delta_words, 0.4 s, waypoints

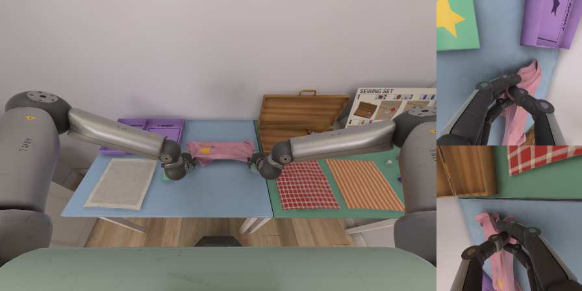R 178 623 396, 0 77 64, 0 64 -77, 0, tips 0 -10 143, 23 -12 140, 0 7 149, -23 -6 143. L -144 620 394, 0 77 64, 0 -64 77, 0, tips 0 7 144, 23 10 141, 0 -9 149, -23 5 144. Base. Head 0 52. Camera 1444, 0 79 62, 100 0 0

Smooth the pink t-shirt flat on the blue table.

R right 1 down 8 near 14 tipaway 0t500520488i500499499m500480490r500493496 L down 8 near 14 tipaway 0t500478487i500501499m500521490r500507495 B500500500
